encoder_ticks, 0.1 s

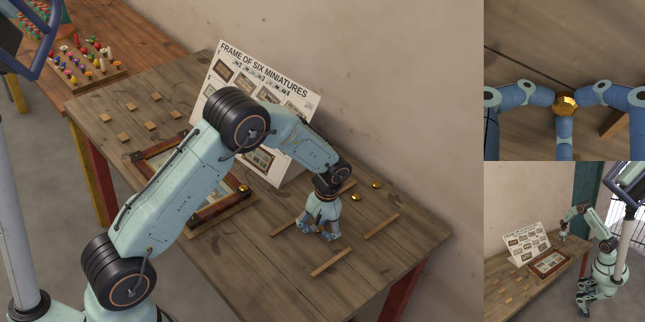R joints 34 36 95 9 41 -101, 420 -298 0, 1 1 -100, 48 87 1, 23, tips 0 -20 133, 17 10 133, -17 9 133. Torso joints 220. Base. Camera -453 -441 1075, 67 29 -69, 41 -91 1
2434,2455,3125,2154,2519,893,23,0,-20,133,17,10,133,-17,9,133,220,0,0,2048

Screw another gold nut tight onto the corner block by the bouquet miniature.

2434,2456,3126,2154,2518,893,7,0,-18,131,12,7,130,-11,6,130,220,0,0,2048
